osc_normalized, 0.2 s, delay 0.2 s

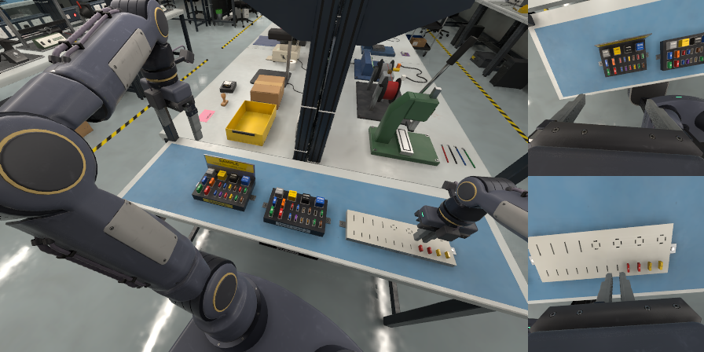R 495 -229 84, 0 0 -100, 27 -96 0, 12. L 298 455 338, 0 0 -100, 0 -100 0, 110. Base. Camera 38 41 650, 56 34 -76, 52 -85 0

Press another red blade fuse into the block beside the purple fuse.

[0.007, -0.010, -0.112, 0.000, 0.000, 0.000, 0.78, 0.000, 0.000, 0.000, 0.000, 0.000, 0.000, -1.00, 0.000, 0.000, 0.000]
